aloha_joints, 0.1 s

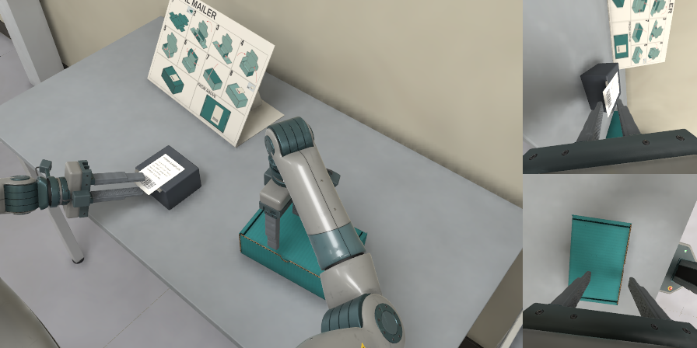R joints 59 7 -58 86 55 -111 147, 619 14 138, 1 0 -100, -99 -11 -1, 88. L joints -26 62 -9 117 -9 -5 158, 520 387 85, 85 -39 -35, 37 -2 93, 32. Torso joints 783. Base. Camera 101 -368 1038, 50 43 -75, 64 -76 -1
[-0.450, 1.085, -0.155, 2.037, -0.163, -0.087, 2.753, 0.25, 1.034, 0.121, -1.018, 1.499, 0.953, -1.933, 2.562, 0.69, 0.783, 0.000, 0.000, 0.000]

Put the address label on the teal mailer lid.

[-0.440, 1.091, -0.163, 2.038, -0.150, -0.093, 2.747, 0.25, 1.034, 0.120, -1.018, 1.497, 0.955, -1.934, 2.562, 0.69, 0.783, 0.000, 0.000, 0.000]
